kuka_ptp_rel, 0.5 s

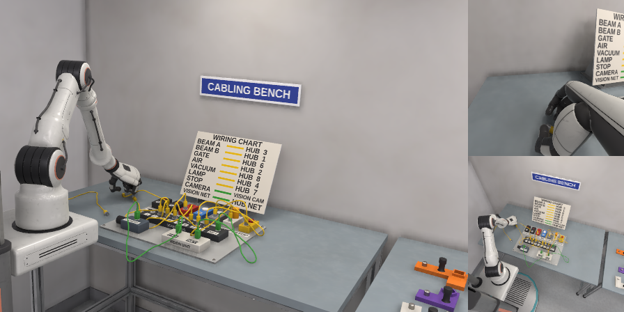R joints -26 39 108 67 -24 7, 704 276 19, 25 41 -88, 85 -53 0, 12, tips 24 43 155, 24 91 157, 9 61 105, -14 57 94, -30 55 84. Torso joints 573. Base. Camera -796 -1127 671, 85 48 -22, 50 -87 6

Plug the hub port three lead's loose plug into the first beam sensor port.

PTP_REL {A1 -0.43, A2 2.16, A3 -1.52, A4 0.06, A5 -0.79, A6 0.69}
GRIP(11.8)
